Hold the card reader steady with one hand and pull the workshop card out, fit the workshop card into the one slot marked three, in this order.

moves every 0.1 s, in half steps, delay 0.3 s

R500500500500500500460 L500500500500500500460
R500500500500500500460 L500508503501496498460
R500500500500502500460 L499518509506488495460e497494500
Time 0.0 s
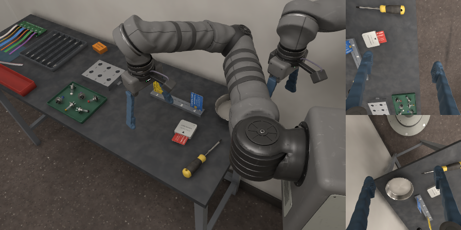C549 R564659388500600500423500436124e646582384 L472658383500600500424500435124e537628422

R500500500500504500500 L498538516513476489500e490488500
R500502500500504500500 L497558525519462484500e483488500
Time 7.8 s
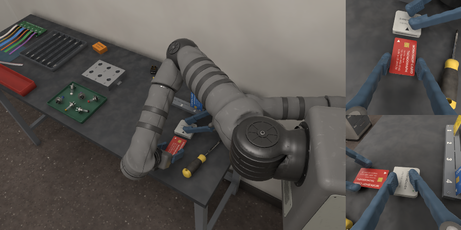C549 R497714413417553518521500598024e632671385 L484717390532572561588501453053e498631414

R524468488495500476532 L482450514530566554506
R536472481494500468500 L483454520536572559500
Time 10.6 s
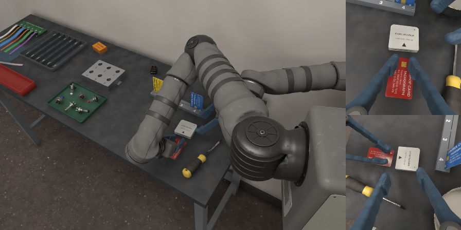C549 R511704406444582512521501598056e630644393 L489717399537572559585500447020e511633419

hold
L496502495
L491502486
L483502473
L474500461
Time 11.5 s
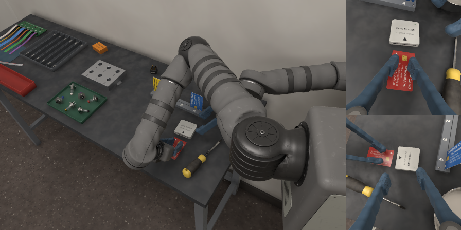C549 R511704406444582512521501598056e630644393 L486718395537572559585500447020e505633417

L464502444500502500500
L464502444
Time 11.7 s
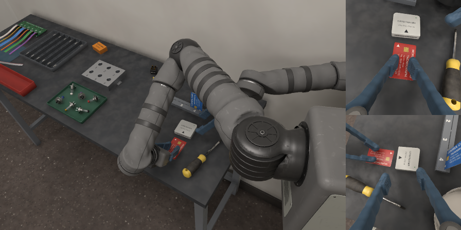C549 R511704406444582512521501598056e630644393 L483718390537572559585500447020e498633414

L463502446
L464502447498502499500
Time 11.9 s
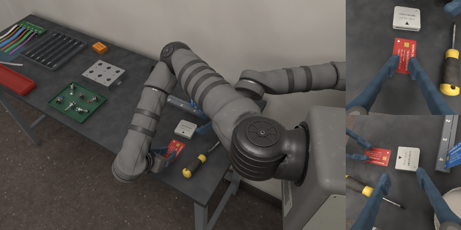C549 R511704406443582512521501598056e630644393 L480718385537572559585500447020e492632411

L470500456
L479500468499502502500
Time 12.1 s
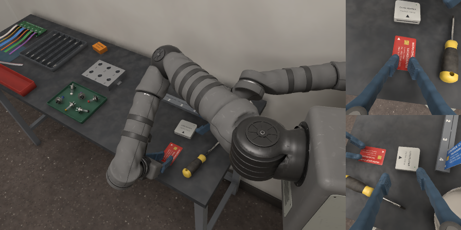C549 R511703406443582512521501598056e630644393 L477718380538572559584500446020e485632408

L487500481
hold
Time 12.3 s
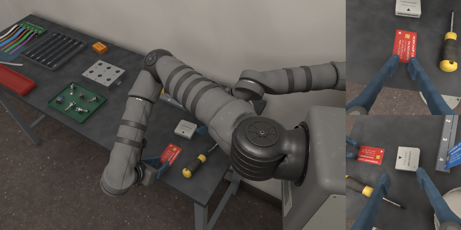C549 R511704406443582512521501598056e630644393 L474718375538571559584500446020e480633404

hold
hold
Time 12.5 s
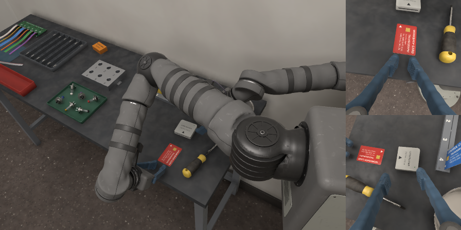C549 R511704406444582512521501598056e630644393 L472718372538572558584500445020e477633401

L504492505
L509486514
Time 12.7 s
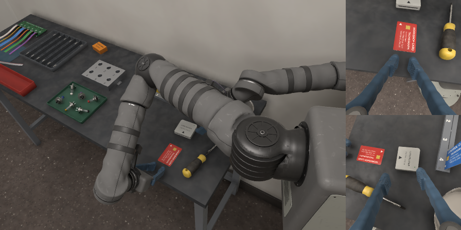C549 R511704406444582512521501598056e630644393 L471718371538572558583500445020e476633401

L526482539
L543486566
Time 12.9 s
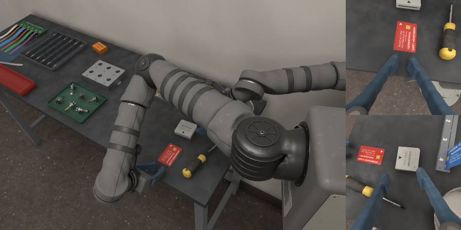C549 R511704406444582512521501598056e630644393 L471718371538572558583500445020e476633401

L559490590500498500500
L568496601
